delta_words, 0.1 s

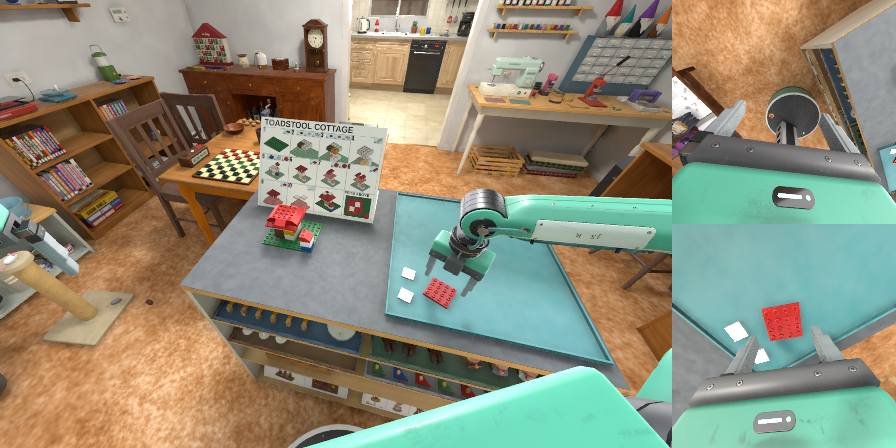R 264 495 333, 0 100 -1, 76 -1 -64, 78. L -449 296 188, 0 100 -1, 81 0 58, 110. Base. Camera 560, 0 68 73, 100 0 0

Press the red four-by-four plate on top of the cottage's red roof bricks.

R right 1 down 15 away 2 L right 0 B500500500
